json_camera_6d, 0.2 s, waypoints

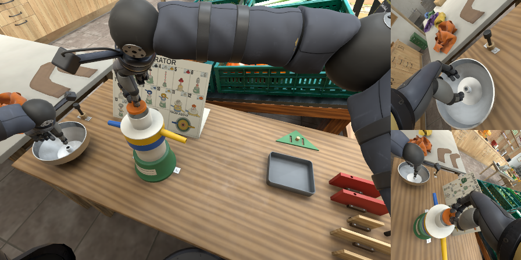R -151 -77 455, -1 64 77, -55 -65 53, 5, tips 15 35 124, 24 56 125, 6 52 124, -10 43 56, -22 42 51. L -501 32 672, 0 64 77, 90 34 -28, 38, tips 15 -19 124, 23 -72 126, 6 -73 125, -9 -40 66, -21 -39 59. Base. Head 9 50. Camera 1406, 0 -64 -77
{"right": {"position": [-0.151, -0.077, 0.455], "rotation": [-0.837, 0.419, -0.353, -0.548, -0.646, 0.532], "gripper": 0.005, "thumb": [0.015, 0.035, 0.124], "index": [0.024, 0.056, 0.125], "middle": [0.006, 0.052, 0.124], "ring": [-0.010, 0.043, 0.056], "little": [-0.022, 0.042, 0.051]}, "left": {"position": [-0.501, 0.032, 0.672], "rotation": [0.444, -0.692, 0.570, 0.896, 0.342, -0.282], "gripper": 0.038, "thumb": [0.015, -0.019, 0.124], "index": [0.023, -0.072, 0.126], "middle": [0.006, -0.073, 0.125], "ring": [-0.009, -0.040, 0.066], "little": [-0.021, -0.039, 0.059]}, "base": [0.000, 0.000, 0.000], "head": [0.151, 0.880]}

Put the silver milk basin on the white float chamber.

{"right": {"position": [-0.149, -0.070, 0.463], "rotation": [-0.837, 0.418, -0.353, -0.547, -0.645, 0.533], "gripper": 0.000, "thumb": [0.016, 0.041, 0.122], "index": [0.023, 0.050, 0.123], "middle": [0.006, 0.050, 0.123], "ring": [-0.011, 0.043, 0.056], "little": [-0.022, 0.042, 0.051]}, "left": {"position": [-0.500, 0.056, 0.702], "rotation": [0.445, -0.691, 0.569, 0.896, 0.344, -0.282], "gripper": 0.031, "thumb": [0.015, -0.023, 0.124], "index": [0.023, -0.066, 0.126], "middle": [0.006, -0.068, 0.125], "ring": [-0.009, -0.040, 0.066], "little": [-0.021, -0.039, 0.059]}, "base": [0.000, 0.000, 0.001], "head": [0.153, 0.880]}
